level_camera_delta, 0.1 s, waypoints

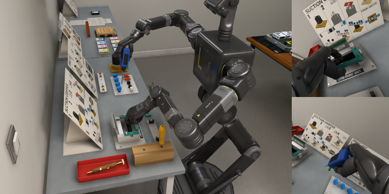R -117 681 1432, -11 95 -30, -90 -22 -36, 36, tips 16 20 124, 24 71 125, 7 71 125, -10 43 56, -22 42 51. L -46 881 1097, -11 98 18, 96 6 28, 32, tips 15 -23 124, 23 -71 125, 6 -71 125, -10 -40 65, -21 -39 59. Base. Camera 964, 1 55 83, 100 -2 0

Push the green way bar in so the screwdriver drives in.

R510497421503503498486t504539486i497479494m499481492r500499500l501499501 L504455485514497506540t500521500i500480500m500479500r500500500l500500500 B500500500
